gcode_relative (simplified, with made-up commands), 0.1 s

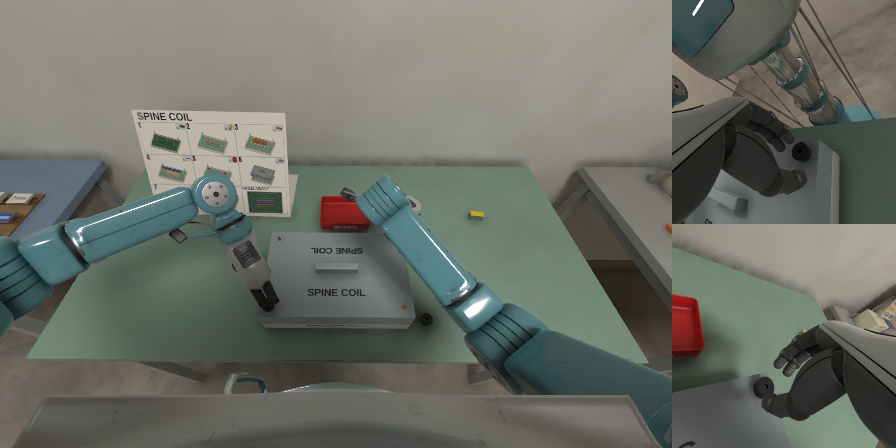R 481 -148 133, 0 0 -100, 65 -76 1, 35, tips 15 22 124, 24 72 125, 6 72 126. L 326 156 134, 0 0 -100, 78 63 0, 36, tips 15 -22 124, 24 -72 126, 7 -72 125. Base. Head 0 53. Camera 101 0 667, 60 0 -80, 0 -100 0

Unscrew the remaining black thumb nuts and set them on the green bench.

T1 G91 G1 X0.0 Y0.0 Z0.0 A0.0 B0.0 C0.0 S35.3
T2 G91 G1 X-4.8 Y-2.0 Z-0.3 A0.1 B-0.1 C-5.1 S36.2
